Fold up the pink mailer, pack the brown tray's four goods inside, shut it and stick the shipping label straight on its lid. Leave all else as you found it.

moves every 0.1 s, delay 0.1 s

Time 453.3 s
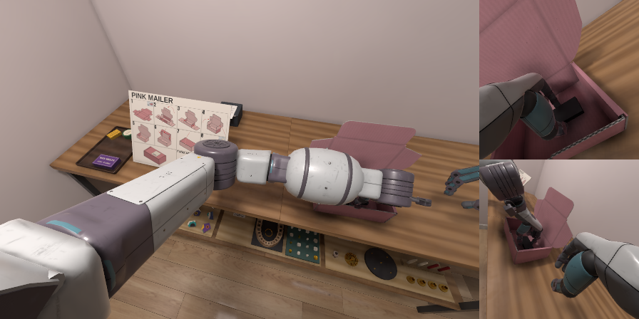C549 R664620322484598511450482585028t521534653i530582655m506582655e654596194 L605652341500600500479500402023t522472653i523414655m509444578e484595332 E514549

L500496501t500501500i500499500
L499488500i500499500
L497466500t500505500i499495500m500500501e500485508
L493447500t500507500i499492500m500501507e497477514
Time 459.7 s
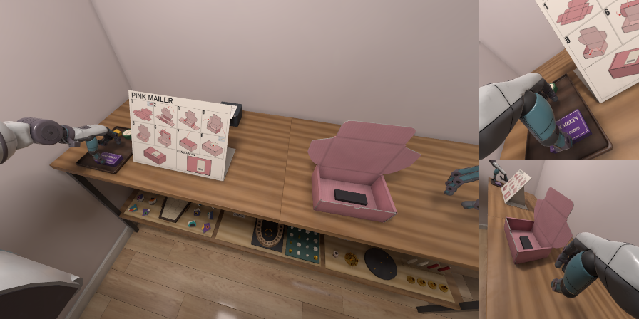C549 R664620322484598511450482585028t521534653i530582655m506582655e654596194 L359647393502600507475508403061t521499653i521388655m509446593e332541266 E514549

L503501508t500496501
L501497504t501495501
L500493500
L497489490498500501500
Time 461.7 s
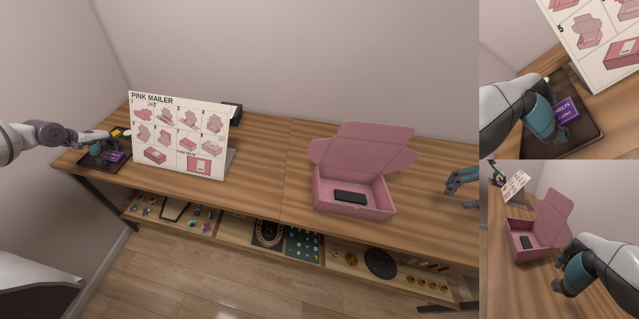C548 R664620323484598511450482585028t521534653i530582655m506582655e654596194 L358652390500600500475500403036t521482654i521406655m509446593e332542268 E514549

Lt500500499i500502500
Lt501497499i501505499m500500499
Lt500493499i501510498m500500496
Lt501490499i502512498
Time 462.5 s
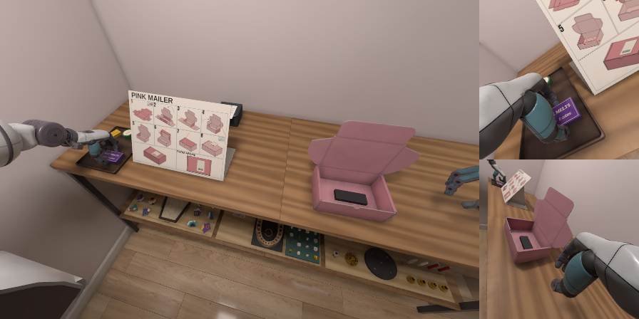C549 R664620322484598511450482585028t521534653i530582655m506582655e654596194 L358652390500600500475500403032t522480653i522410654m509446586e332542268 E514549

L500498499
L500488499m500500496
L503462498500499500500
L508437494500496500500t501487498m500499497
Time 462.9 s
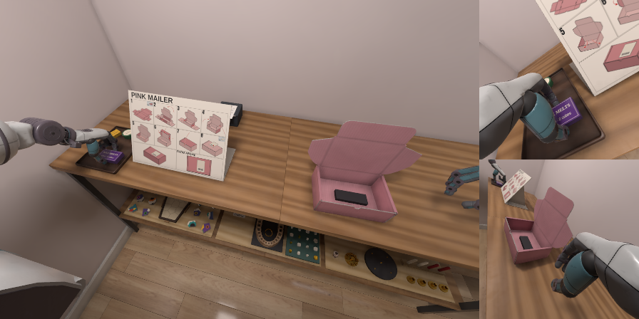C549 R664620322484598511450483585028t521534653i530582655m506582655e654596193 L358649389500600500475500403032t521480653i522410654m509446582e332541266 E514549

L516427487500492500500e493477470
L525431482500488500500e494481469
L539444480500488499500e496487476
L551459479499491499500e498493487
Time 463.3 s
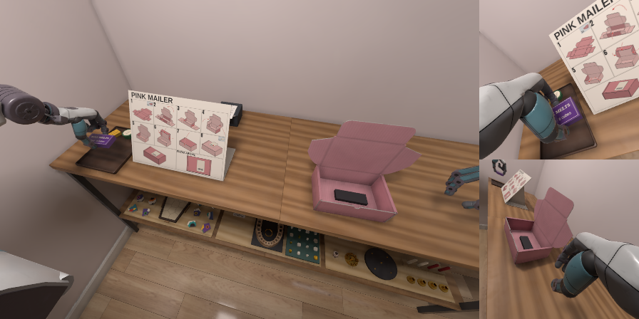C549 R664620322483598511450482585028t521534653i530582655m506582655e654596194 L366619384499600501489501401032t521480653i522410654m509445580e329532255 E514549

L562478479
L570493480499500500500
L574501480499502500500
L574501481499503500500
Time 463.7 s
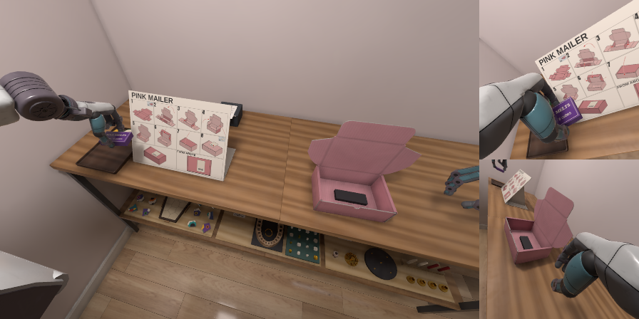C549 R664620322484598510450483585028t521534653i530582655m506582655e654596194 L394611375500600500494500400032t521480653i522410654m509445580e329531254 E514549

L573501481
L573501481500503499500
L573502485
L573502490499503500500
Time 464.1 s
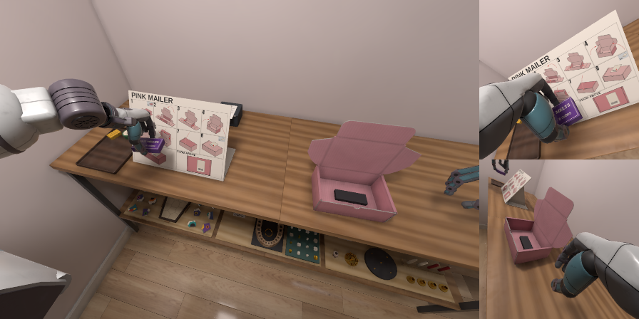C549 R664620322484598511450483585028t521534653i530582655m506582655e654596194 L425612367500600501490501400032t521480653i522410654m509445580e332538266 E514549

L575504497e529536563
L576505501499502500500e536536566
L576504499500503500500e543533565
L575503494500503500500e548532561
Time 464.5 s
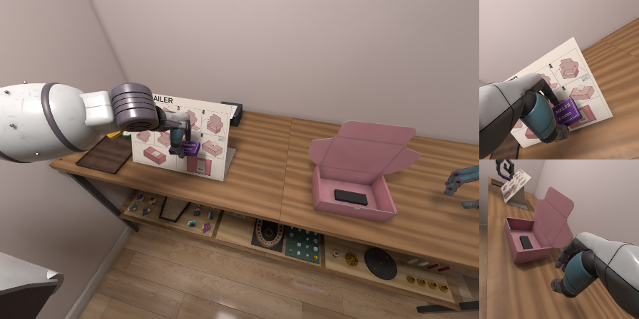C549 R664620322484598510450483585028t521534653i530582655m506582655e654595193 L457613365500600500487500401032t521480653i522410654m509445580e343553292 E514549

L574502488500502500500e553530557
L573501483500502500500e558528553
L572501478500503500500e562526549
L570500473e566524545
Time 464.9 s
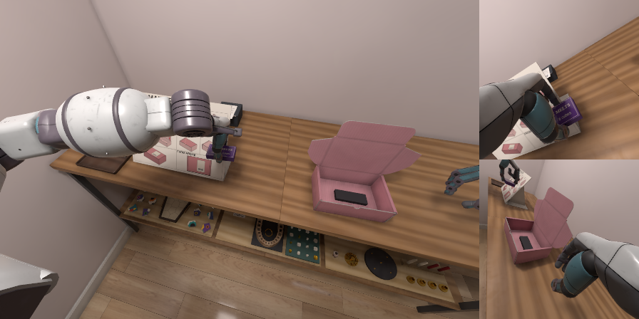C549 R664620322484598510450483585028t521534653i530582655m506582655e654595194 L489614360500600500484500401032t521480653i522410654m509445580e366566317 E514549

L568498468500502500500e569521540
L567498465500503500500e572518535
L566502468e575518530
L567504475e578517525
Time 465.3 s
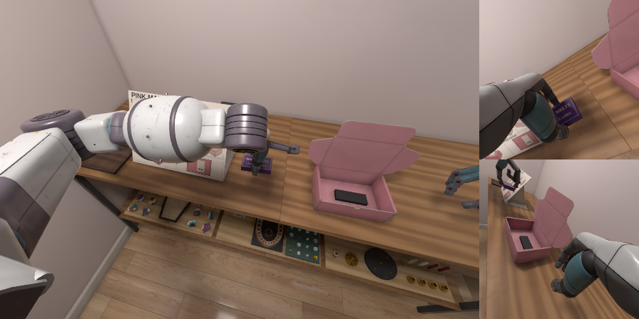C549 R664620322484598510450483585028t521534653i530582655m506582655e654595194 L518613346500600500481500402032t521480653i522410654m509445580e395575335 E514549

L570508486e579514519
L573510495e577511513
L574512499e575509507
L574511500e573507502
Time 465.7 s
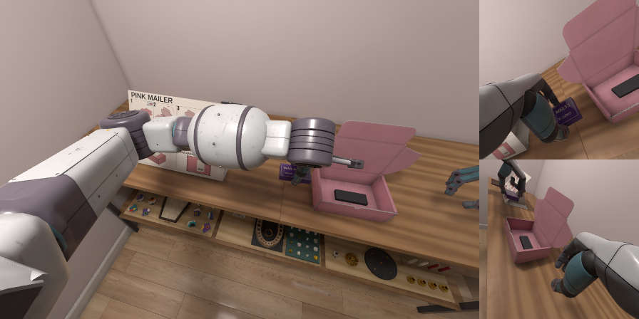C549 R664620322484598510450483585028t521534653i530582655m506582655e654595193 L548617341500600499480499402032t521480653i522410654m509445580e429581344 E514549

L573511500e571505498
L573512500e569503494
L573513500e567502490
L571514501e564501486
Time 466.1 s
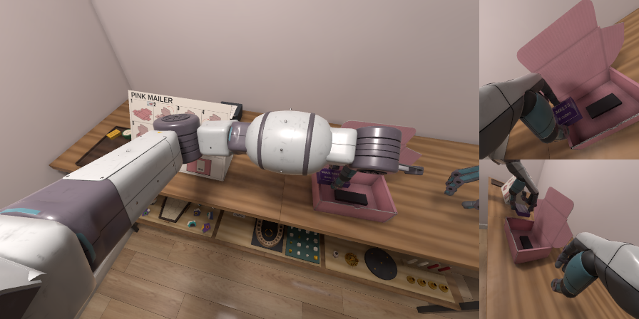C549 R664620322484598510450483585028t521534653i530582655m506582655e654595193 L580622341499600499481499402032t521480653i522410654m509445580e461583344 E514549

L561527501e552507483
L546540501e537507485
L524540501e518507491
L506530503e502508495
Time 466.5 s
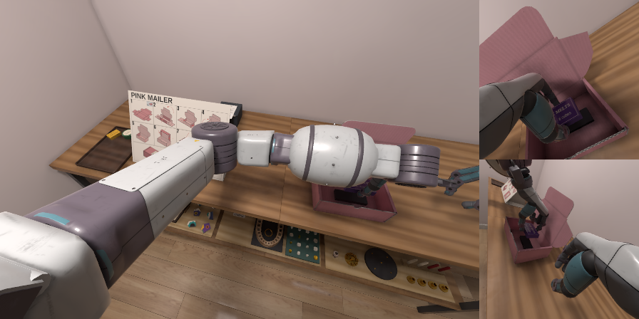C549 R664620322484598510450483585028t521534653i530582655m506582655e654595194 L604635341499600499480499402032t522480653i522410654m509445580e484585337 E514549

L498526502e495511496
L497524502
L499520501
L500515501
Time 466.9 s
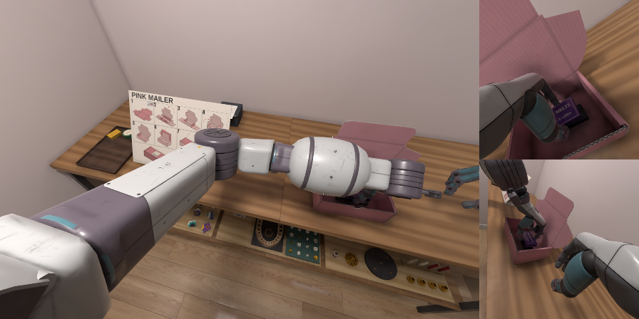C549 R664620322484598511450482585028t521534653i530582655m506582655e655596194 L605646342500600500480500402032t521480653i522410654m509445580e485589335 E514549

L500508500
L499505500
hold
Lt500489499m500499499
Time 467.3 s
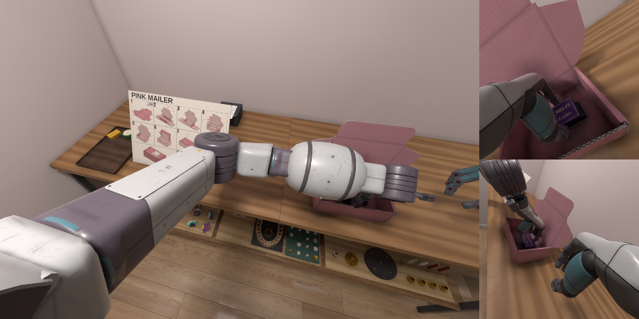C549 R664620322484598511450482585028t521534653i530582655m506582655e654596194 L605649342500600500480500402032t522480653i522410654m509445580e485591334 E514549

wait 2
L500501500t500494499i501506499
L500500500t500499500i500499500m500501501
L500499500t500501500
L500497500
L500494500t500501500i500499500
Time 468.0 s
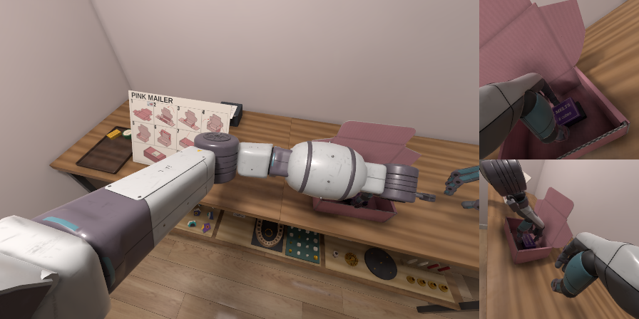C549 R664620322484598511450482585028t521534653i530582655m506582655e654596194 L605648342500600500480500402035t521481653i522408654m509445580e485591334 E514549

L499488500t500501500
L492467501t500504500i499495500e495484510
L482448502t500507500i499490500m500501506e487475517
L462451504t500509500i500488500m500500507e468479519
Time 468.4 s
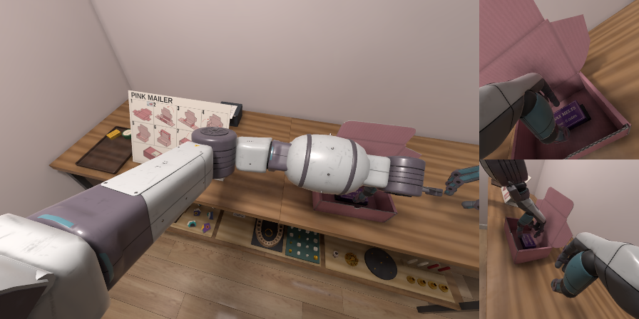C549 R664620322483598511450482585028t521534653i530582655m506582655e654596193 L602638342501600500480500402039t521484653i521405654m509445580e483588336 E514549

L443467505t500510500i500488500m500500508e450489518
L432478507t500506500m500500507e439494516
L430482508t500502500m500500506e435494513
L429484507e433493509
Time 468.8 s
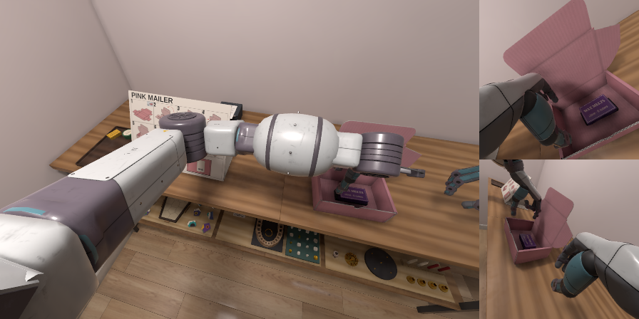C549 R664620322483598511450482585028t521534653i530582655m506582655e654596193 L579624344501600500480501402055t521494653i521391655m509446590e464582343 E514549

L430484506e432491505
L430484506e431490500
L429484507e430488496
L429485507e428486492
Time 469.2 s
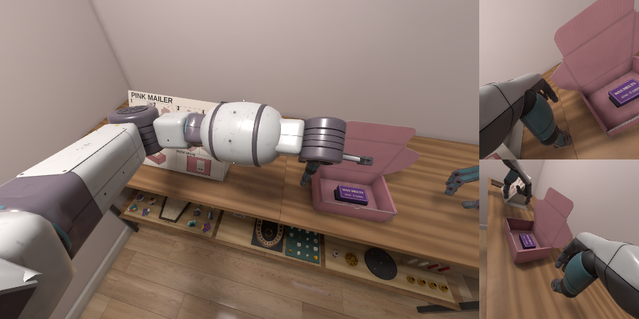C549 R664620322483598511450482585028t521534653i530582655m506582655e654596193 L549617346501600500480501402055t521494653i521391655m509445593e435579346 E514549

L429486507e427485486
L429487509e426483480
L429490512e424482474
L431495520e426483468
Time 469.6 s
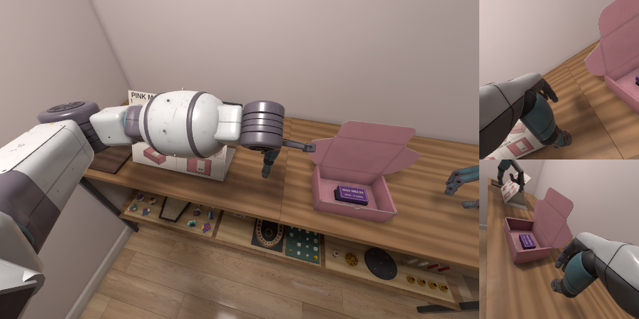C549 R664620322483598511450482585028t521534653i530582655m506582655e654596193 L519612349501600500480500402055t521494653i521391655m509445593e403572339 E514549

L433499527500499501500e430482463
L433501527e434481458
L433500524500499500500e438479454
L431500519e442477450
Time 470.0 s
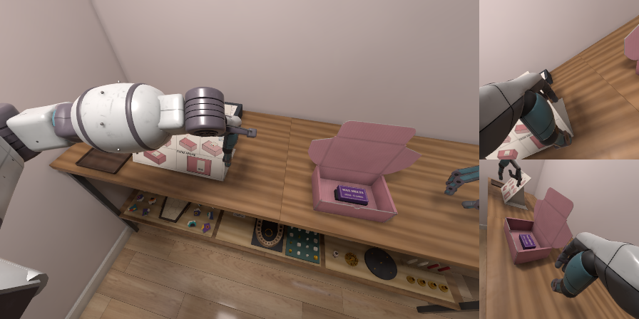C549 R664620322483598511450482585028t521534653i530582655m506582655e654596193 L490611360500600500481500402055t521494653i521391655m509445593e373565323 E514549

L430498515500499500500e445476446
L429498511e450475443
L429498510500499500500e455473441
L430499513e462474443
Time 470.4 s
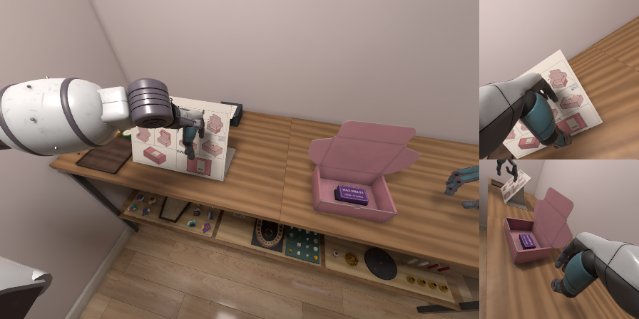C549 R664620322483598511450482585028t521534653i530582655m506582655e654596193 L460611365500600500482500402055t521494653i521391655m509445593e349554300 E514549

L431498517500499500500e471476448
L431500519
L431499520500499500500
L431500519
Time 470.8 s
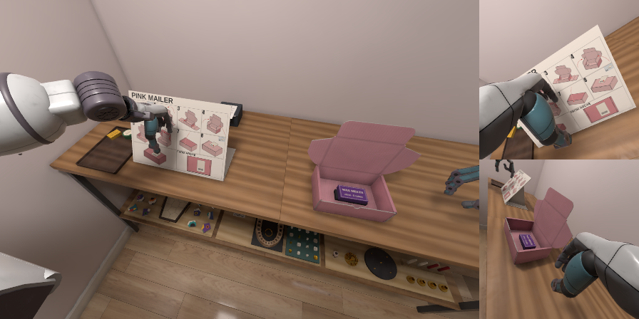C549 R664620323484598511450482585028t521534653i530582655m506582655e654596194 L430611373500600500483500402055t521494653i521391655m509445593e336544278 E514549

L431499519501499500500
L431499519
L432500519500499500500e493492477
L433502522
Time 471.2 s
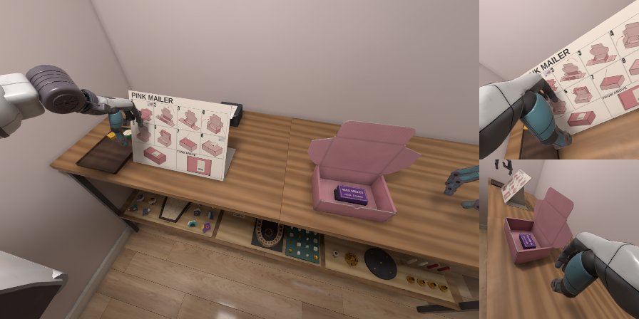C549 R664620323483598511450482585028t521534653i530582655m506582655e654596194 L400610381500600500483500401055t521494653i521391655m509445593e331536263 E514549

L435505527501501500500
L442514535501507500500
L449521542500512500500
L454527547500514501500
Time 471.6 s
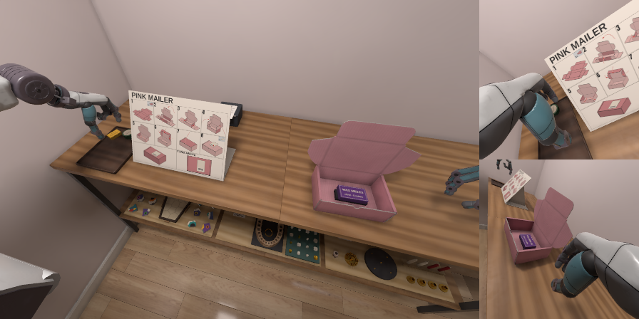C548 R664620323484598511450482585028t521534653i530582655m506582655e654596194 L374614394501600500477500403055t521494653i521391655m509445593e330536262 E514549

L457527549501514501500
L460527547501514501500
L463525544501513501500
L468528537501511501500
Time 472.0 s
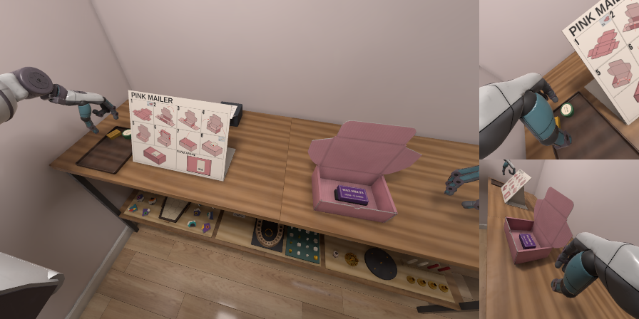C549 R664620322484598511450483585028t521534653i530582655m506582655e654596193 L355626414501600499457500410055t521494653i521391655m509445593e336546279 E514549

L475533530501509501500e527525542
L483530521501506501500e523519533
L490519514500504502500
L495510506500502502500
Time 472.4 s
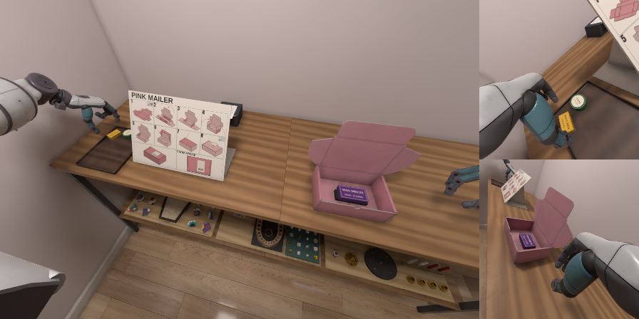C549 R664620322484598511450483585028t521534653i530582655m506582655e654596193 L345638425501600500447501415055t521494653i521391655m509445593e347557297 E514549

hold
hold
hold
L501508500500501500500t500499500i500501500
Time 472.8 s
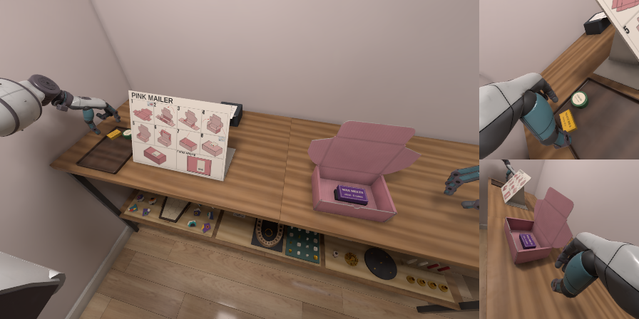C549 R664620323484598511450482585028t521534653i530582655m506582655e654596194 L344639427500600500446500416055t521494653i521391655m509445593e350559301 E514549

L501515500500502500500t500495500i500504500
L501518500500503500500t500494500i500505500
L500517499i500505500
L501517499500502500500t500496500i500505500
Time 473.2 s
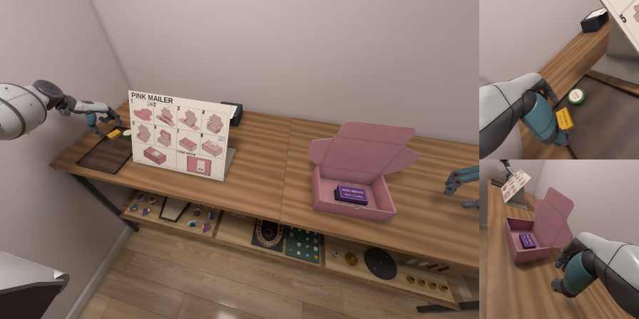C549 R664620322484598511450482585028t521534653i530582655m506582655e654596194 L344645426500600500443500418049t521489653i521395655m509445593e351561302 E514549

L500516499t500499500i500502500
L500515500t501495500i501505500m500500499
L500512501t500498500i500501500m499500500
L500506500t500497500i500503500
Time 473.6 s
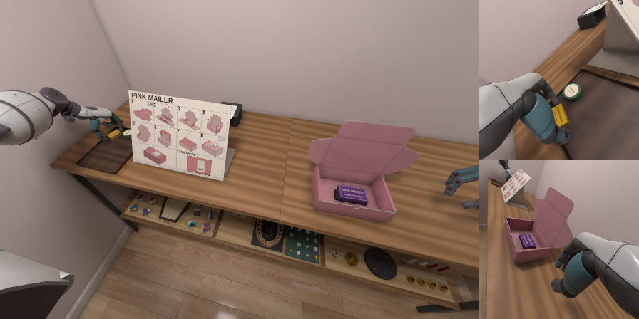C549 R664620323484598511450482585028t521534653i530582655m506582655e654596194 L344652426500600500442500418042t522485653i522400655m509445592e354565304 E514549

Lt499500500i500499500
hold
L500501500
Lt501499500i500502500
Lt500495500i500506500
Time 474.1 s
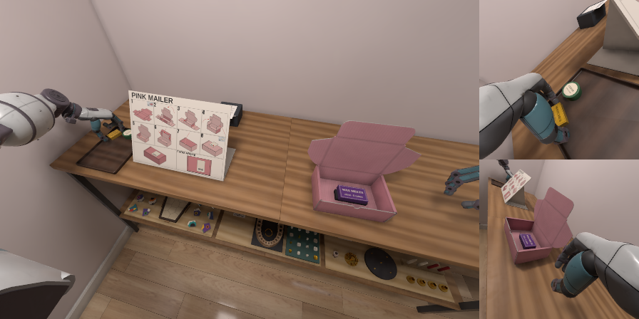C549 R664620323484598511450482585028t521534653i530582655m506582655e654596194 L344653426500600500442500418042t521484653i522400655m508445593e354566304 E514549

L500502500t500492500i500509500
Lt500489500i500506500
Li500505500
Lt501500500i500503500
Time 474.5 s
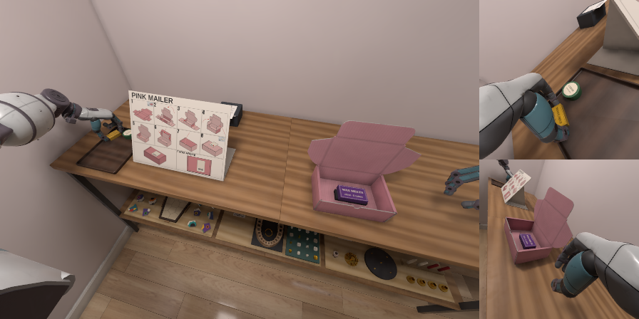C549 R664620323484598511450482585028t521534653i530582655m506582655e654596194 L344653426500600500442500418034t521480653i522406655m508445592e354566304 E514549

Lt501496499i501508499m501500498
L500502501t501491498i501512498m501500496
L500500501t501489498
L500496500t501487498i502512498m500500496
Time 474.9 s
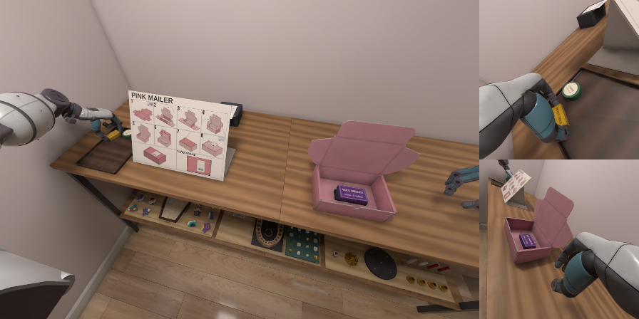C549 R664620323484598511450482585028t521534653i530582655m506582655e654596194 L344653426500600500442500418033t521480653i522408654m509445589e354566304 E514549

L500488500m500500496
L500482500m500500496
L500486500m500500496
hold
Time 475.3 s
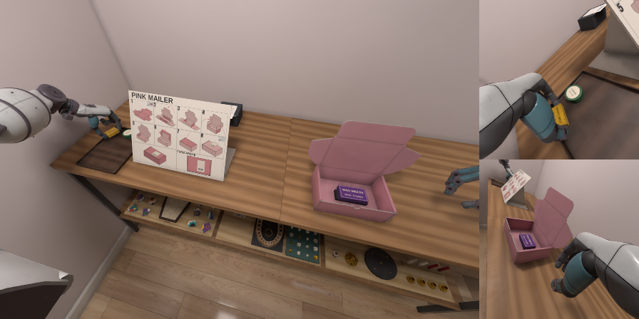C549 R664620323484598511450482585028t521534653i530582655m506582655e654596194 L344647426500600500443500418032t521479653i522408654m509445585e353564303 E514549

Lm500500496
hold
L501496498500499500500
L506475489500497500500t501488499m500499498
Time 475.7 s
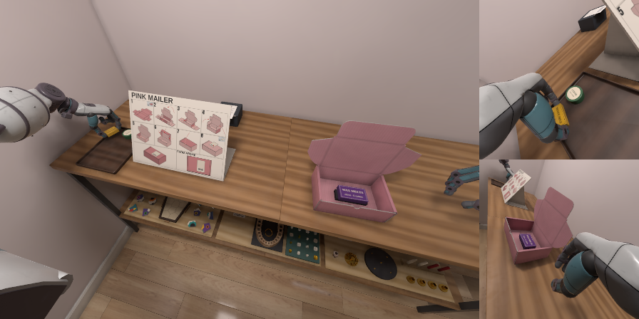C549 R664620322484598511450482585028t521534653i530582655m506582655e654596193 L344647426500600500443500418032t521479653i522408654m509445580e352563303 E514549

L511454478500494500500e468465462
L517451466500491500500
L523464456500488500500
L526472451500487499500
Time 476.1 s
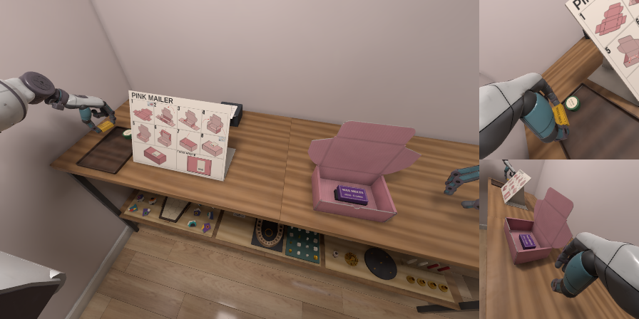C549 R664620323483598511450482585028t521534653i530582655m506582655e654596194 L350631416499600500452500412032t521479653i522408654m509444579e341552289 E514549

L528471448500485498500
L532469445499484499500
L536469443499484499500
L543474448499487499500e491478457
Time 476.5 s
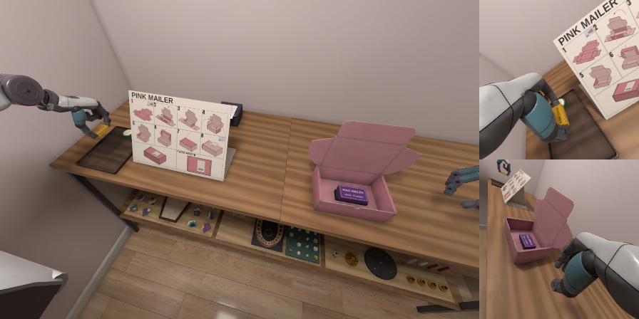C549 R664620323483598511450482585028t521534653i530582655m506582655e654596194 L363618393499600500473500404032t522479653i522408654m509444579e331537264 E514549

L554483459499492499500
L563493471
L568500478
L571501482
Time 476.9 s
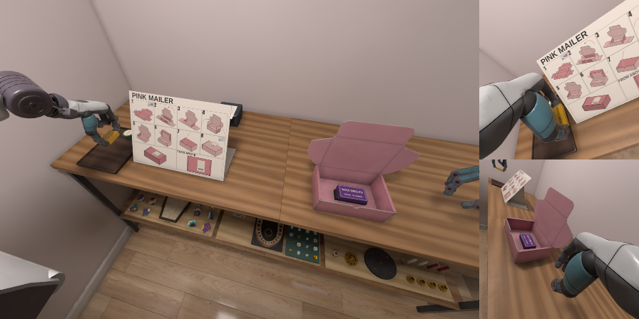C548 R664620323484598511450482585028t521534653i530582655m506582655e654596194 L387612377500600501483500401032t522479653i522408654m509444579e329531252 E514549

L571501482
L571501481
L571501480499501500500
L571502484
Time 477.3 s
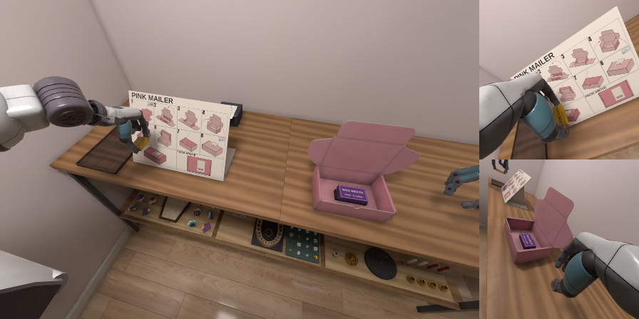C549 R664620323484598511450483585028t521534653i530582655m506582655e654596194 L418612368500600500483500401032t522479653i522408654m509444579e330535262 E514549

L572502491
L572504496500501499500e527531559
L573504500
L574503500500501500500
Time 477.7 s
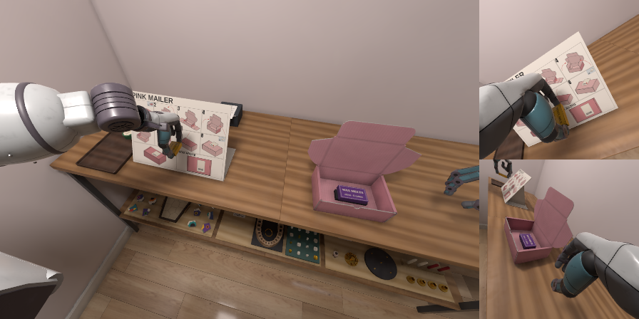C549 R664620322484598510450483585028t521534653i530582655m506582655e654595193 L448613364500600500482500402032t522479653i522408654m509444579e338547283 E514549

L574503496
L573503490e552530560
L572502485500501500500e557526556
L571500480e561524551
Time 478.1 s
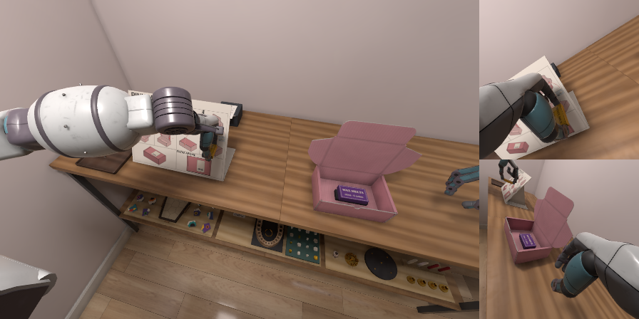C549 R664620322484598510450483585028t521534653i530582655m506582655e654595193 L480614362500600500482500402032t522479653i522408654m509444579e357561310 E514549

L569500475e565523546
L567499470e568521542
L564499465500501501500e571520537
L564500466e575518532
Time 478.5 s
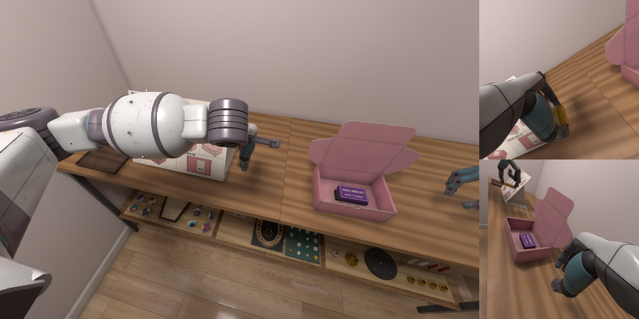C549 R664620322484598510450483585028t521534653i530582655m506582655e654595193 L509613351500600500481500402032t522479653i522408654m509444579e385571330 E514549

L566503474e577517526
L568508484e577515520
L570510493e575513514
L571511498e574510509
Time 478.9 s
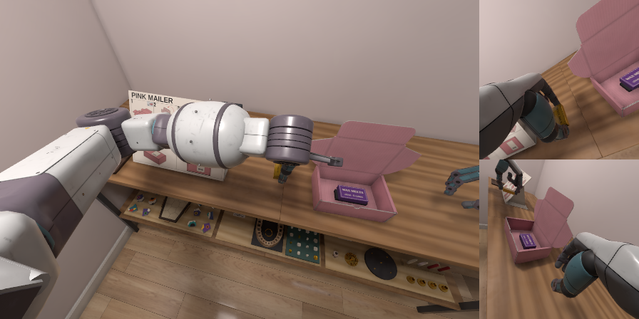C549 R664620322484598510450483585028t521534653i530582655m506582655e654596194 L538615342500600500480500402032t522479653i522408654m509444579e418578343 E514549

L572512499e572508505
L572511499e570506500
L572511499e568504496
L572511500e566502492
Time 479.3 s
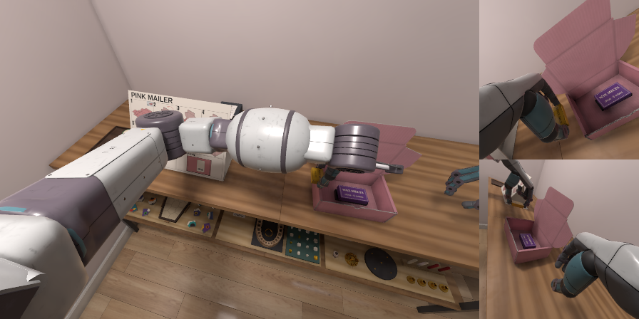C549 R664620322484598510450483585028t521534653i530582655m506582655e654595193 L569620341499600500481499402032t522479653i522408654m509444579e450582345 E514549

L572512500e564501488
L566518500e557503485
L554533500e544509483
L536542501e528504489
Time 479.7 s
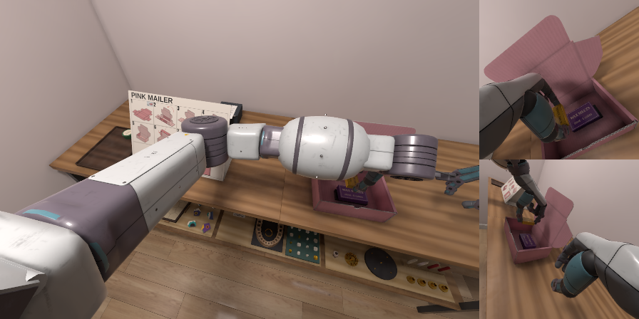C549 R664620322484598510450483585028t521534653i530582655m506582655e654595194 L598627340498600499480499402032t522479653i522408654m509444579e478582340 E514549

L516535502e511498497
L502525503e499501500
L496519503e494506499
L497513502e495506499
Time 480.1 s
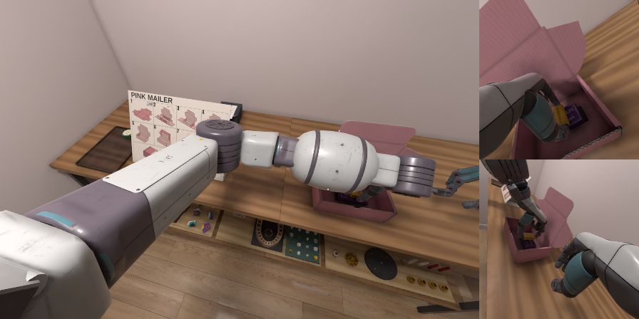C549 R664620322484598511450482585028t521534653i530582655m506582655e654595193 L605641340499600500480500402032t522479653i522408654m509444579e487583337 E514549

L499508501
L500505500
hold
hold
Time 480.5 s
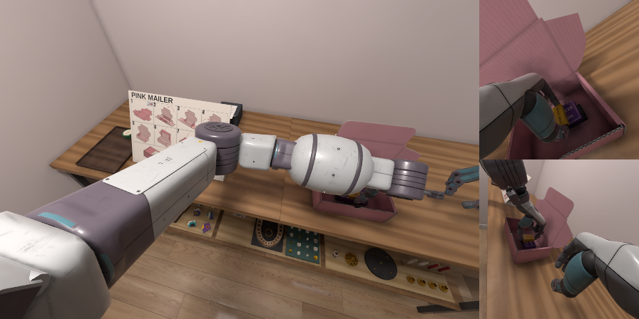C549 R664620322484598511450482585028t521534653i530582655m506582655e654596194 L605644341500600500480500402032t521479653i522409654m509444579e486585337 E514549

Lt501490499i501509499
L500500500t500496500i500503500
L500499500t500501500i500499500
L500498501
L500495501t500501500
L497488500i500499500
